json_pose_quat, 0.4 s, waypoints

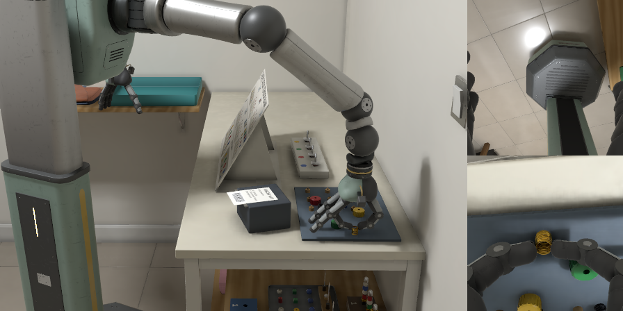R 89 -784 22, 0 1 -100, -41 91 0, 11, tips 0 -16 129, 23 103 129, 0 12 131, -23 102 129. L 454 171 112, 0 0 -100, 0 -100 0, 126, tips 0 76 145, 23 -74 147, 0 -74 147, -23 -74 147. Base. Camera -1171 -1075 721, 83 41 -37, 44 -90 -1
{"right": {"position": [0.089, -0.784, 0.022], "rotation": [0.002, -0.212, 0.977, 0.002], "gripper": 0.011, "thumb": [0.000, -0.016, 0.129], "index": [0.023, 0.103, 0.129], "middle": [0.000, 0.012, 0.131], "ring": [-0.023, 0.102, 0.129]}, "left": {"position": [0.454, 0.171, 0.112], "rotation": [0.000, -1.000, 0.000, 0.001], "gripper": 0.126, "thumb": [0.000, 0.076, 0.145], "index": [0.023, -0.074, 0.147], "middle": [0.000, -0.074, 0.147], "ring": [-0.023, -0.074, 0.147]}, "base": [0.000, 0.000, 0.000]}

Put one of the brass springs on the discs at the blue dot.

{"right": {"position": [0.089, -0.784, 0.024], "gripper": 0.000, "thumb": [0.000, -0.014, 0.128], "index": [0.023, 0.096, 0.135], "middle": [0.000, 0.008, 0.129], "ring": [-0.023, 0.096, 0.134]}, "left": {"position": [0.454, 0.170, 0.112]}}
